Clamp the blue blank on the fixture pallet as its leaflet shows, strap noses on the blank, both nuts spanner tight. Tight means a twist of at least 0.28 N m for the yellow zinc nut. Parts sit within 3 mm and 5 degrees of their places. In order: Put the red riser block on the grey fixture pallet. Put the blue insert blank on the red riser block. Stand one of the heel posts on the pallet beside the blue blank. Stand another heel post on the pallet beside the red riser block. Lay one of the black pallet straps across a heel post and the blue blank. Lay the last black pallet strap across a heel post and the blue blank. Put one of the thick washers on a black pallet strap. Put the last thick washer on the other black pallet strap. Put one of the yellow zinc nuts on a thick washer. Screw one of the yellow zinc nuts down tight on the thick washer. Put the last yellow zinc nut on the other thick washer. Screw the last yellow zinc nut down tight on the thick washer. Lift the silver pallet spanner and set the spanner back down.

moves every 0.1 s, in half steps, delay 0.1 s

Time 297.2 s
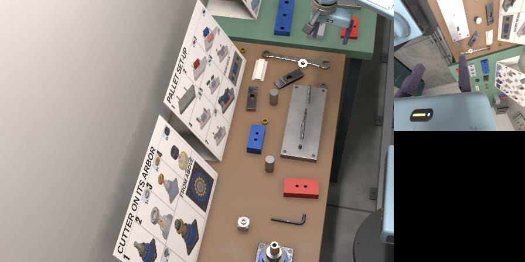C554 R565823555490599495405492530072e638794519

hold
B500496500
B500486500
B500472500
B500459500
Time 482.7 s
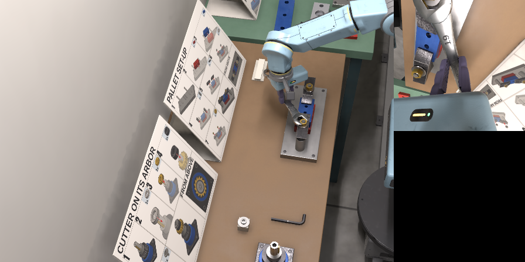C554 R543881546508598481409499458020e617805557

R507474582501490498500
R507484595501492498500
R508496596500494500500
R509506591500494500500
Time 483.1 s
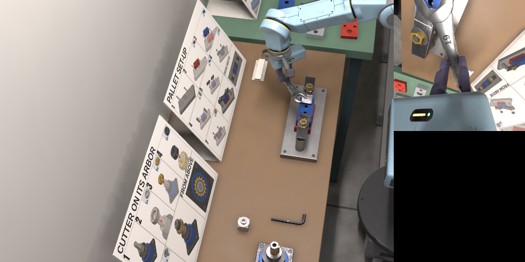C554 R544877564509598482412500453020e618805563

R511514580503494500500
R513518553503496500500
R514518524500498500500
R508510509
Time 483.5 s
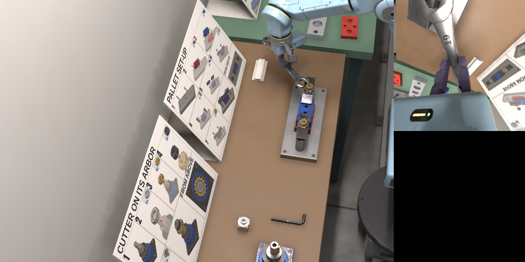C554 R546880579510598483414500450020e617805569

hold
hold
hold
R500500500
R501502498502498501500
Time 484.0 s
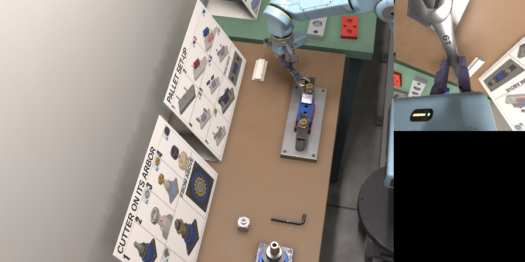C554 R547881580510598483414500450020e618805569

R501506498
R501506498
R503504497
R504500495
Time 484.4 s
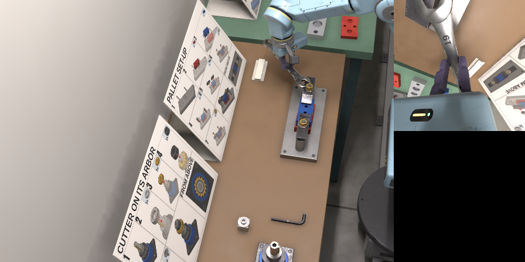C554 R547882580509598483414500449020e618805569

R508498494
R508500494
R508498494
R505498494
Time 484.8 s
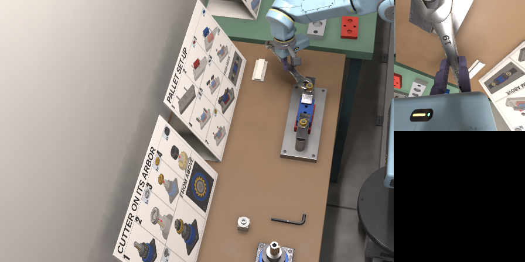C554 R549883578509598483414500449020e619804569

R506498492
R508500494
R508498494
R505498494
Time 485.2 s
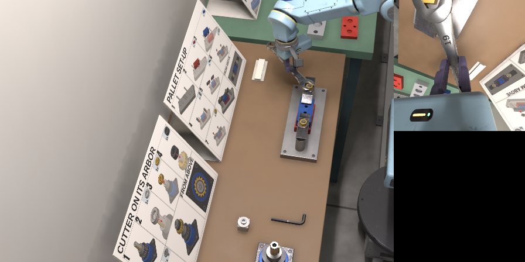C554 R550882577509598483414500449020e620804568

R505500497501502498500
R507500501501508498500
R510500503500512500500
R510498503500514500500
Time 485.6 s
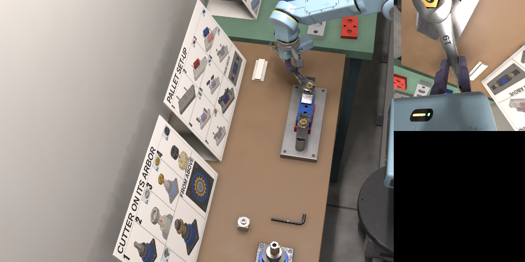C554 R551882577509598484412500452020e621803567

R512498505500514500500
R512498505500514500500
R513498503498514499500
R512500502498512499500
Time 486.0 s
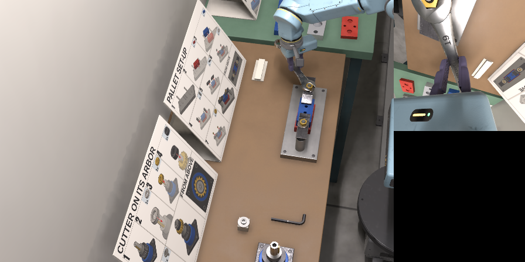C554 R553882578506598483407500462020e624802567

R512498502498512499500
R513498503498514499500
R513498503498514499500
R514498502498514499500
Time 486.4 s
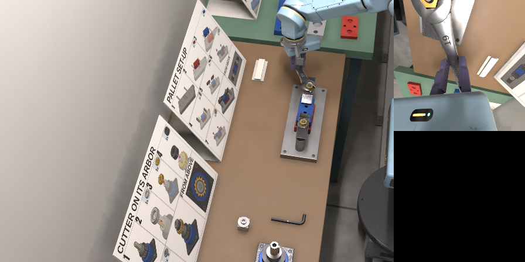C554 R555882579505598482404499471020e625801567

R514498502500514497500
R514498502500514497500
R513500500498512499500
R513500500498514499500
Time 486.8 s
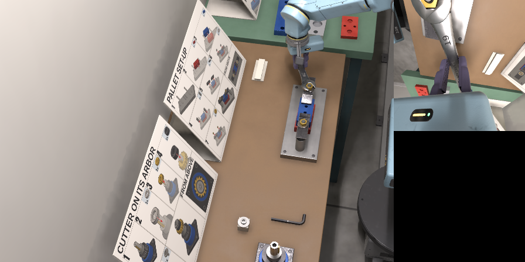C554 R557882580503598482402500481020e627800567

R516498500498514499500
R516498500498514499500
R516498500498514499500
R516498500498514499500
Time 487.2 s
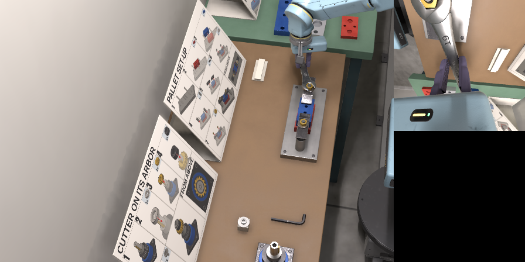C554 R559882580501598482400499491020e630799566

R514500499498510499500
hold
R507498498500502497500
hold
hold
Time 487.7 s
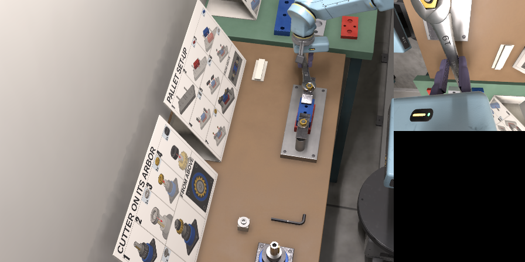C554 R560882581500598482400499496020e631798566

R498500496498490499500
R491500495498482499500
R493498496500484497500
R496498502
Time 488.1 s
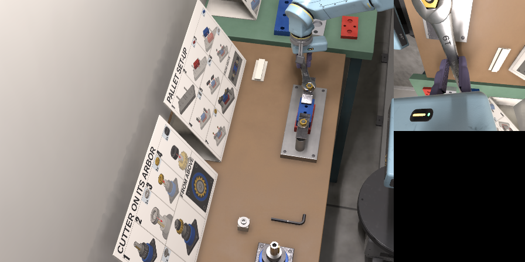C554 R559882580502598482401500489020e630799566

R494498513
R488498527
R486492535502494501500
R486486538503484503500
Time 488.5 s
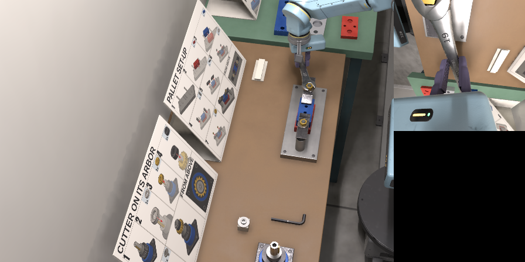C554 R558882583503598482401501487019e628800567

R499494533500462500500
R509510542501440498500
R515530547500428500500
R517544551500428500500
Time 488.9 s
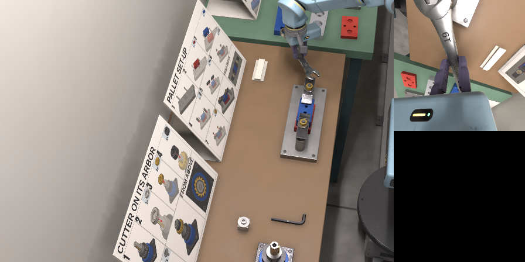C554 R557883591508598484410500456019e625802571

R516558555500428500500e479518540
R516564553502426501500
R514560543502434501500
R510556532500444500500
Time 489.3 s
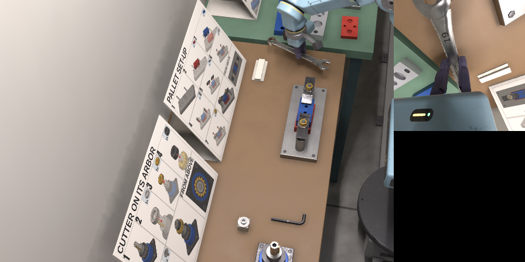C554 R561896603515598490448500415019e620805579

R507544519500458500500
R505532509500472500500
R502518501502486501500
R500512500
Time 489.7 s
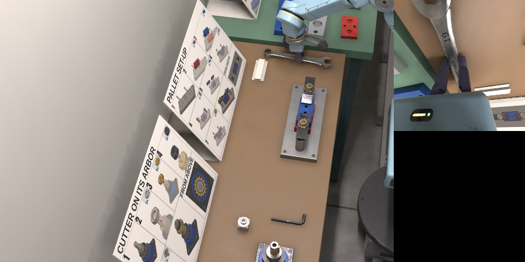C554 R562905606517598495474499403019e617809583

R500506500500500500500
R500504500
R500502500
hold
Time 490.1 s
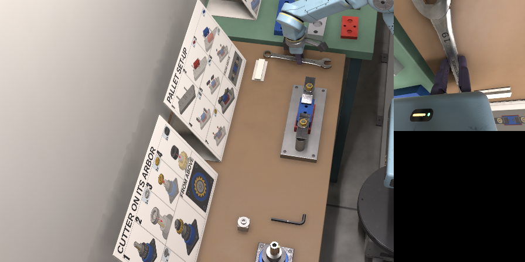C554 R562907607517599495475499403019e616809584

hold
R500500500500500500514
R500498500500500500508
R500498497
R500496494
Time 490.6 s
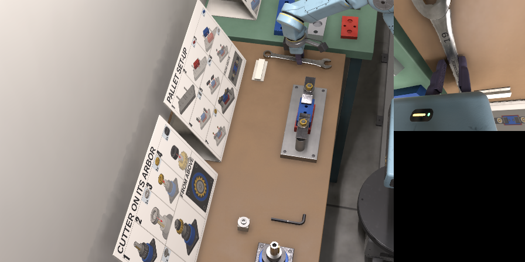C554 R562906606516599495475499403027e616809583

R500484497
R500468500
R503444500
R505426497500500500540
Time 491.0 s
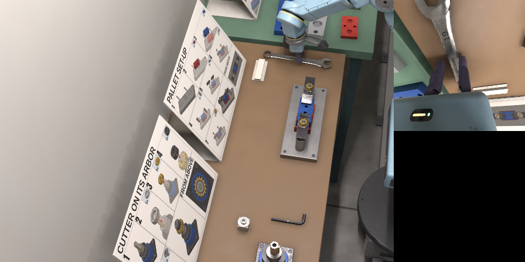C554 R562903606516599495475500403027e618808582

R509414495500500500540
R515412494498500499540
R521410491498500499534
R527416489500500500500
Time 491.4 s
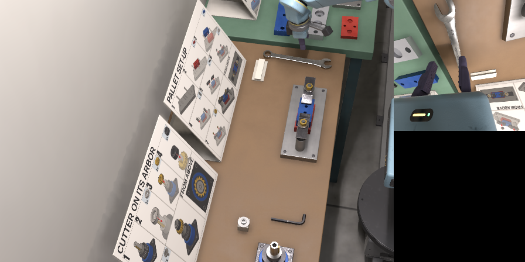C554 R564884605517599495474499403052e626803578

R529430488
R530444489
R523464491
R516478493
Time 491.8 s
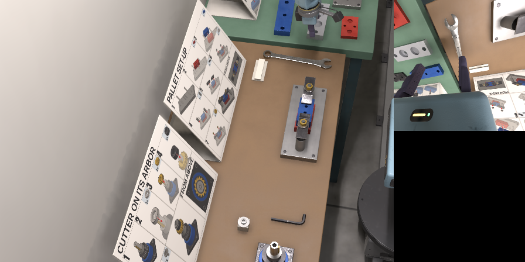C554 R571868602516599495474500403072e636798574

R508488496
hold
hold
hold
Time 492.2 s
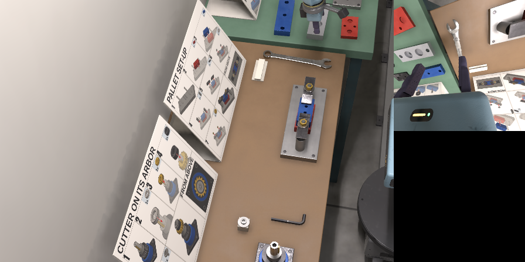C554 R573865602516599495474500403072e638797572

hold
hold
hold
hold
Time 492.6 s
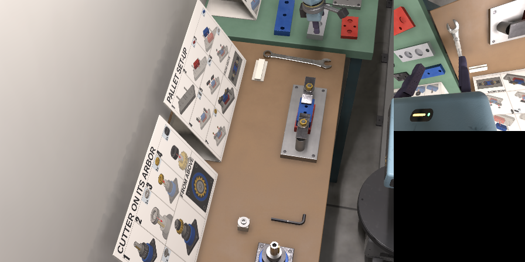C554 R573865602517599495475500403072e638797573

hold
hold
hold
hold
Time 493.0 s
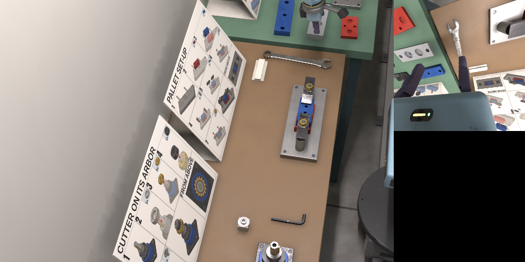C554 R573865602517599495475500403072e638797573

done
